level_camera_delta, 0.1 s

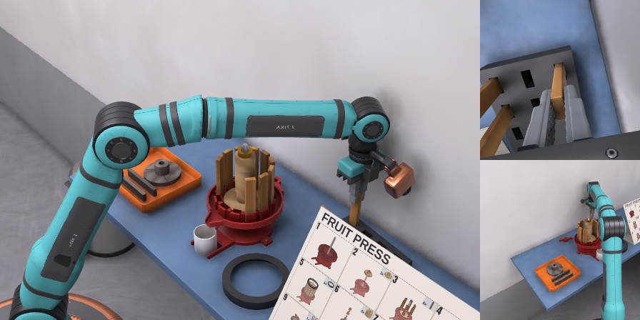R 285 1039 1285, -1 100 0, 82 1 57, 11. Camera 1165, 0 59 81, 100 0 0

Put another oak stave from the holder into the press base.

R500493500500500500489
